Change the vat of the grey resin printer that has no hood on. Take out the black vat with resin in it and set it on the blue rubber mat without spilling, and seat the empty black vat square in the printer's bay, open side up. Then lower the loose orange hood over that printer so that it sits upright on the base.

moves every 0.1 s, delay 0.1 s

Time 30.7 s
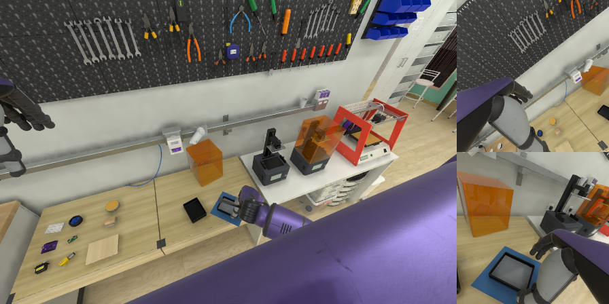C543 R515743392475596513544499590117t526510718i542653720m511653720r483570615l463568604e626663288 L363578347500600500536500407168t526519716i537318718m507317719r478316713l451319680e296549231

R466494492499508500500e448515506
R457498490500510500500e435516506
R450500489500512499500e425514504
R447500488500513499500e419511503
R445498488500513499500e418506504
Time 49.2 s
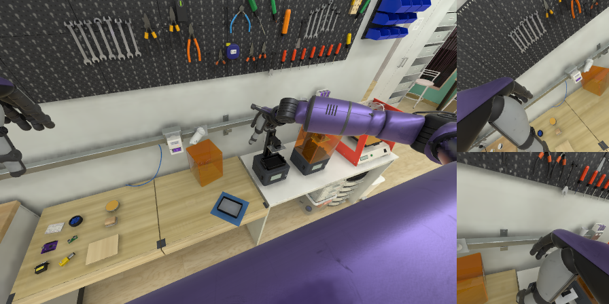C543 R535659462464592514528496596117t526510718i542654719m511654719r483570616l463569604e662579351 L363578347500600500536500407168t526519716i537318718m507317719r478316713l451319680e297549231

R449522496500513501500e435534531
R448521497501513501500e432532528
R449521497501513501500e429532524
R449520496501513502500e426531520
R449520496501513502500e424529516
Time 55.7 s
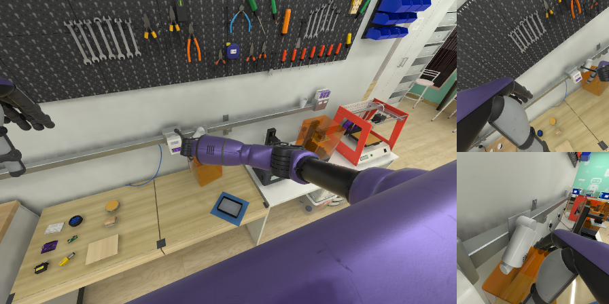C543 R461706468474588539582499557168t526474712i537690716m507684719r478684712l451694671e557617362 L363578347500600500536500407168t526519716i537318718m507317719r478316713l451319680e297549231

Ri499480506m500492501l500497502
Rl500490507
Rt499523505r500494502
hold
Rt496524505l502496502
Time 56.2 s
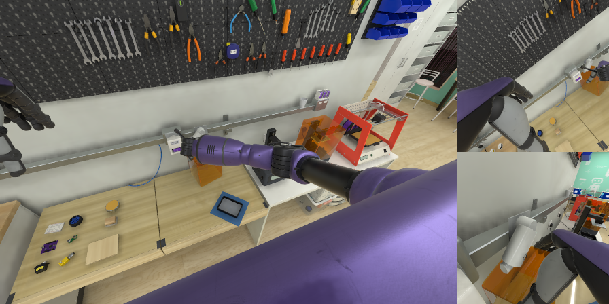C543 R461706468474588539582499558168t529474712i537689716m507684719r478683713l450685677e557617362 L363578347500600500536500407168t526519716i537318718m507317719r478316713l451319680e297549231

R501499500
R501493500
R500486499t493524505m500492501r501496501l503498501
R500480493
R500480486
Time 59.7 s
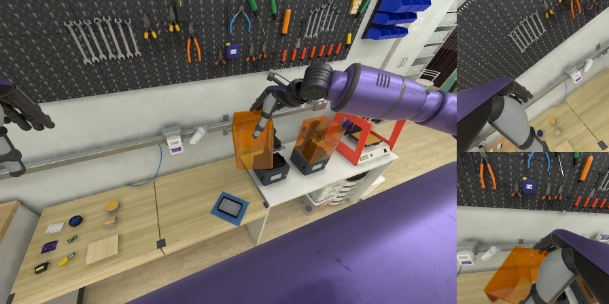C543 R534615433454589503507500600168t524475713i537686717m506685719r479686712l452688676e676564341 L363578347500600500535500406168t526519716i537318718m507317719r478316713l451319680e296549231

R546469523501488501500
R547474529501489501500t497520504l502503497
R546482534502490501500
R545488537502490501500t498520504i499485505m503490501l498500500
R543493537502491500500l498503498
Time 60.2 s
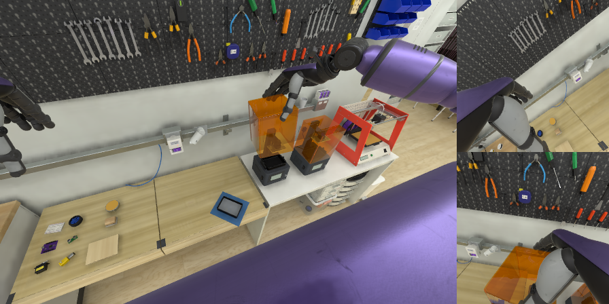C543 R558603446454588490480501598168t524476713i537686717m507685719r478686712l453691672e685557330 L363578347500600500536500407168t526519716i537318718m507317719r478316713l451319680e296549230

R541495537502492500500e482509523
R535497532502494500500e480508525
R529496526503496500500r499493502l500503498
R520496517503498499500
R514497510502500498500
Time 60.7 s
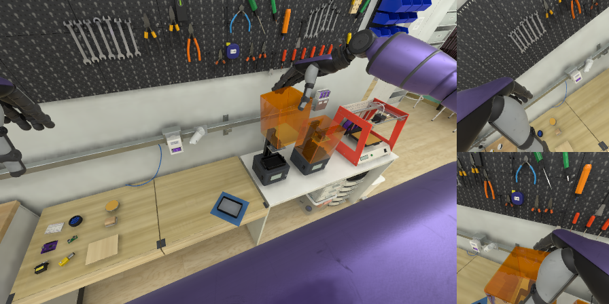C543 R576602463455587482462500593168t525475713i537686717m507684719r477685712l451695670e681558336 L363578347500600500536500407168t526519716i537318718m507317719r478316713l451319680e296549230

R507498504
R503498500502502499500
Rt499520504i499487504m502491501l500501500
hold
Rm501491501r500493502l500498501
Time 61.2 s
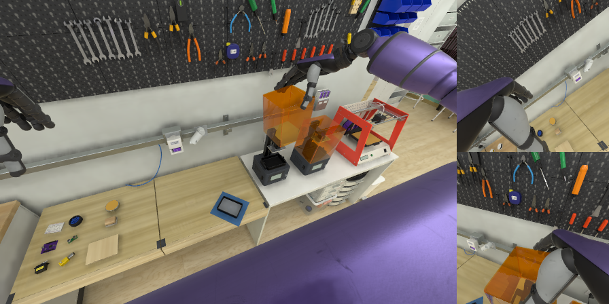C543 R579602466456588483462499593168t525475712i536685717m508684719r477685712l451697669e680559337 L363578347500600500535500407168t526519716i537318718m507317719r478316713l451319680e296549231

R500497499l500496503
R500497499l499497502
R501496499r500490503l499490507
hold
hold
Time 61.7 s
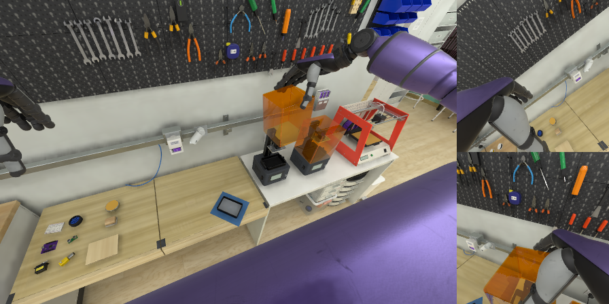C543 R579602466456588483463499593168t527475712i536685717m507683719r477683713l450686677e680559337 L363578347500600500536500407168t526519716i537318718m507317719r478316713l451319680e296549230

Rt494521504r500493502l502497502
hold
Rt492521504l502498501
R501498498500500501500
R502498498500500503500r501493502l502499501
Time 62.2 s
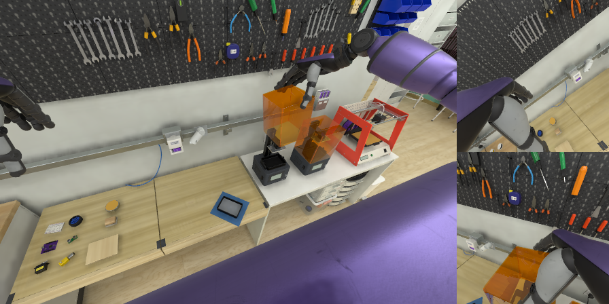C543 R579602466456588483463499593168t527474713i536685717m507683719r477683713l451686677e680559337 L363578347500600500536500407168t526519716i537318718m507317719r478316713l451319680e296549230

R503499498501500505500
R503499498501501506500
R503500498500501506500
R503499498500501505500
R503499498500501505500t493521504l502497502
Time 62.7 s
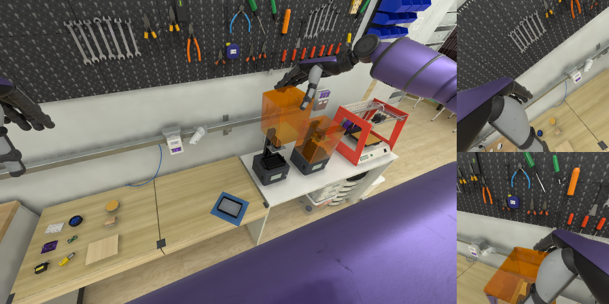C543 R579602466448584485463495593168t526474713i536685717m507683719r477683713l451686677e682560334 L363578347500600500535500407168t526519716i537318718m507317719r478316713l451319680e296549231

R502498498500501504500
R502498498500501503500
Rl502498501
R501498498500500501500
Ri500488504l501499501
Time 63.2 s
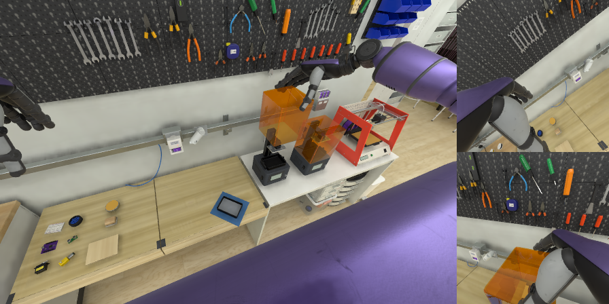C543 R579602466444581486465492593168t526474713i536684717m507683719r477683713l451686676e684560332 L363578347500600500536500407168t526519716i537318718m507317719r478316713l451319680e296549231

hold
hold
hold
hold
R502498498
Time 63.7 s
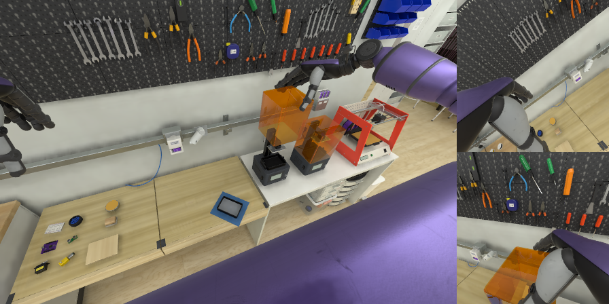C543 R579602466444581485464492593168t525474713i536685717m507684719r478684713l451687676e684560332 L363578347500600500536500407168t526519716i537318718m507317719r478316713l451319680e296549231

hold
hold
hold
R499503497
R497509496499501500500
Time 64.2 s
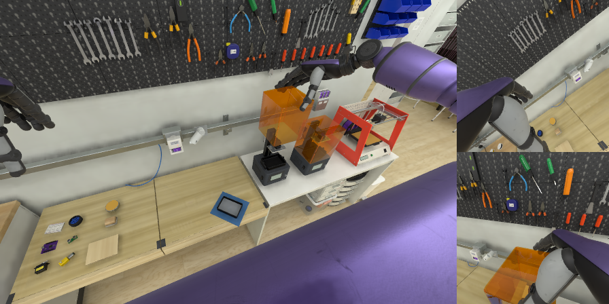C543 R579602466444581485464492593168t526474713i536685717m507684719r478684713l451687676e684560332 L363578347500600500536500407168t526519716i537318718m507317719r478316713l451319680e296549231

R497517497
R499522498
R501529498t493521503m501490501r500491503l503499501
R501534498500500500500
R501538498e485517517
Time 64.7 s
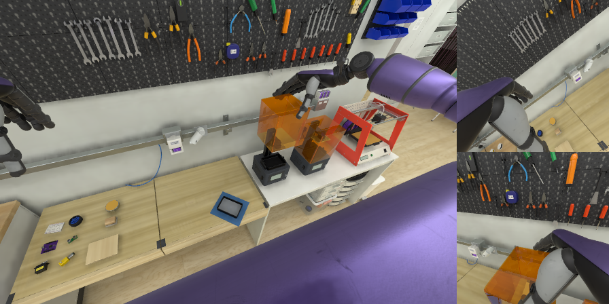C543 R578615465444581485465493593168t526475713i536685717m507684719r477685713l452687676e684562331 L363578347500600500535500407168t526519716i537318718m507317719r478316713l451319680e296549230

R501538498t493519503r500489503l502504497e485516517
R501538499
R501538498l501504497
R501539497t494518503i500489503r501489503l498500500
R502537498
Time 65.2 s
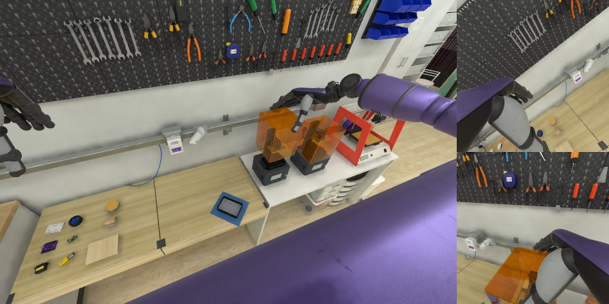C543 R578637465444581484464493593168t525476713i536685717m507684719r477685713l453691673e682567332 L363578347500600500535500407168t526519716i537318718m507317719r478316713l451319680e296549230

R502533499l499501500
R501529498l500501500
R501525498t496518503i499501500m503488502r501488503
R501521498i499507498m503487501r501487503l500498501
R502523497499500499500l500490506e482518516
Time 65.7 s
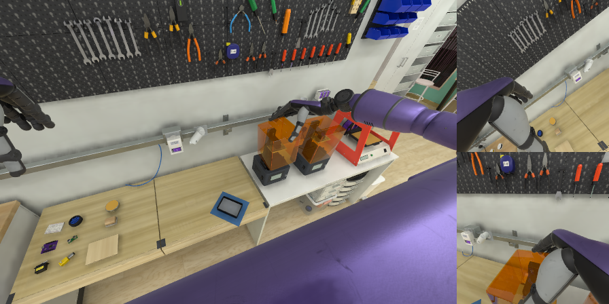C543 R578652466443581485465492593168t526477713i538674721m506685719r478685713l451691673e680574333 L363578347500600500535500407168t526519716i537318718m507317719r478316713l451319680e296549231

R500528497t500521504i498495501m501491500r501496501l500490507e482518516
R498530496498501500500e483518515
R496532494
R495531492
R494531490l502494504
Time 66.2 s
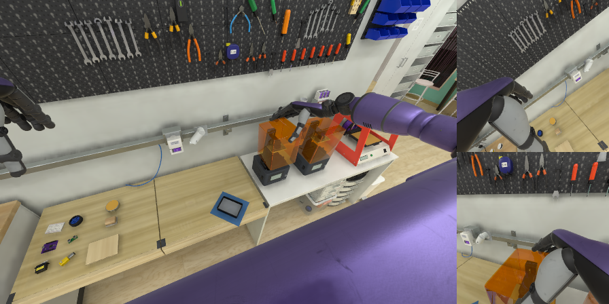C543 R581655469441580486464489593168t533478714i540677720m507686718r478687712l448687676e679577334 L363578347500600500535500407168t526519716i537318718m507317719r478316713l451319680e296549231

hold
hold
hold
hold
R493525491496501498500
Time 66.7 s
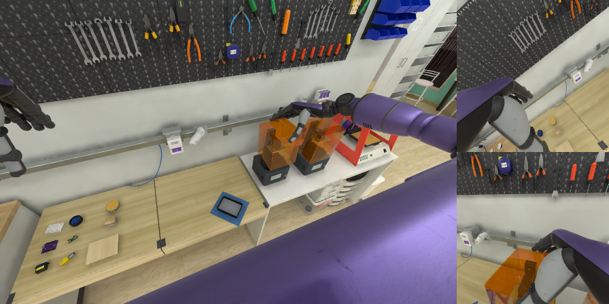C543 R581655469441579487464489593168t534478714i540677720m507687718r478687712l448687676e679577335 L363578347500600500536500407168t526519716i537318718m507317719r478316713l451319680e296549232

R495519493497501498500
R497512495498501499500r500495501l503493504
R499503497499500499500
R499497497500500499500
R499491497501500499500
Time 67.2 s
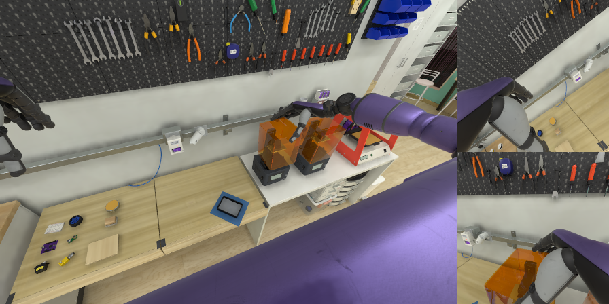C543 R581654468441579487464488592168t534478714i539676720m506686718r478685712l447686677e679577333 L363578347500600500536500407168t526519716i537318718m507317719r478316713l451319680e296549231

R499487496
R497486496502500500500
R494490494503500499500
R491494492503499499500
R489496491502499499500
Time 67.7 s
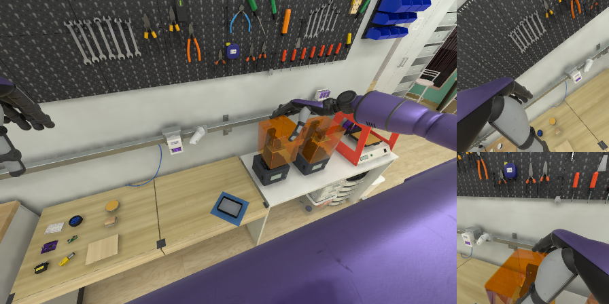C543 R579650466442581490463486592168t533478714i538675721m506686718r478685712l447686677e681575331 L363578347500600500536500407168t526519716i537318718m507317719r478316713l451319680e296549231

R490496490502499499500
R491496491502499500500
R493495493502499500500
R496496495
hold
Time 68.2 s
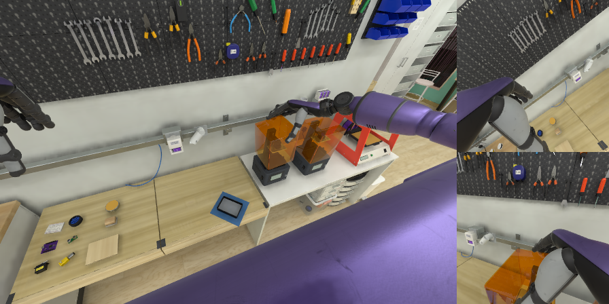C543 R573649463444582492462483591168t533478714i538675721m506686718r478685712l447686677e683573330 L363578347500600500536500407168t526519716i537318718m507317719r478316713l451319680e296549231

R501498499500500501500
hold
Ri499496501m501491501r500498501
hold
R500500498
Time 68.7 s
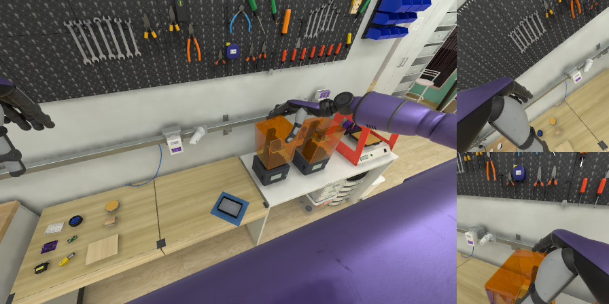C543 R573649463443582492462483591168t533478714i538675721m506686718r478685712l447686677e683573330 L363578347500600500536500407168t526519716i537318718m507317719r478316713l451319680e296549231

R500503497r500497501
R499504497501499500500
R500504498
R501503498
R502504498
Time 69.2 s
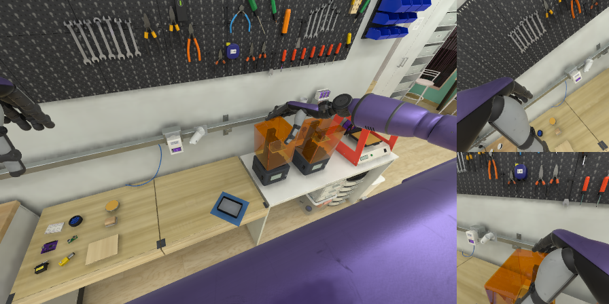C543 R573652463444582492461482590168t533478714i538675721m506686719r477685712l447686677e683574330 L363578347500600500536500407168t526519716i537318718m507317719r478316713l451319680e296549231

R502504498
R502504498
R502504498e487512513
R502503498e487512513
R502503498e487512513
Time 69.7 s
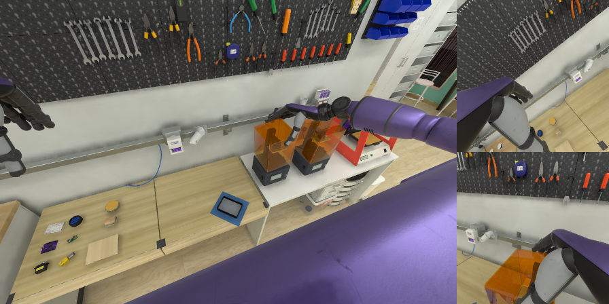C543 R573655462443582492461482590168t533478714i538675721m506686719r477685712l447686677e682575330 L363578347500600500536500407168t526519716i537318718m507317719r478316713l451319680e296549231

R502503498e487512513
R502504498e487514512
R502504499501500501500e487514512
R502504498t492522504i499496501
R502503498
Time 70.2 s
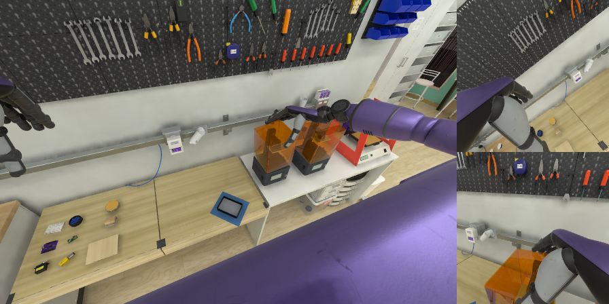C543 R573658463443582493461481590168t533478714i538675721m506686719r477685712l447686677e682576330 L363578347500600500536500407168t526519716i537318718m507317719r478316713l451319680e296549231

R503503498
R504503499499501501500
R505502500499501502500
R506502500499500503500
R507501500
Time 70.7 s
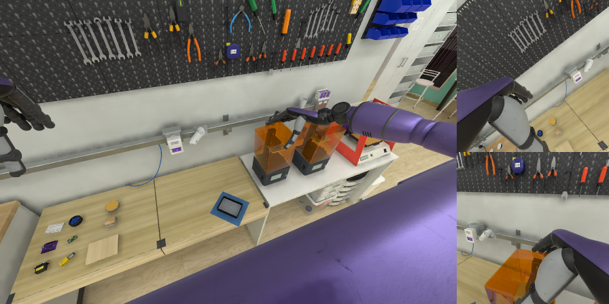C543 R575661463441581492462481591168t533478714i538675721m506686719r477685712l447686677e682578330 L363578347500600500536500407168t526519716i537318718m507317719r478316713l451319680e296549231

R507501500500500503500
R507501501499500503500
R506502500
R507501501499501502500
R507501500499501502500
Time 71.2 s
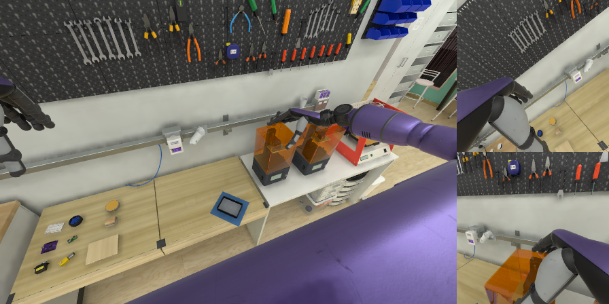C543 R577662464438578491462481591168t533478714i538675721m506686718r477685712l447686677e680582330 L363578347500600500536500407168t526519716i537318718m507317719r478316713l451319680e296549230

R506501500500501502500
R506501500500500502500
R505501499500500502500
R503500499
hold
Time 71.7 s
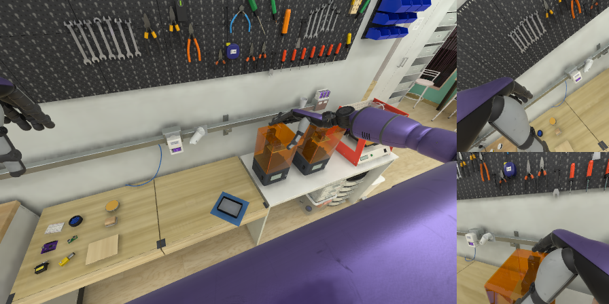C543 R580663465434575490464481591168t533478714i538675721m506686719r477685712l447686677e680584330 L363578347500600500536500407168t526519716i537318718m507317719r478316713l451319680e296549230

hold
R501500498t494516503i500497501m501493501r500498501l504497502
Rt498506501i500499500m500498500r500499500l501499501
Rt500499500i500501500m500501500r500501500l500501499
Rt499497499i500502500m500502499r500502499l500502499
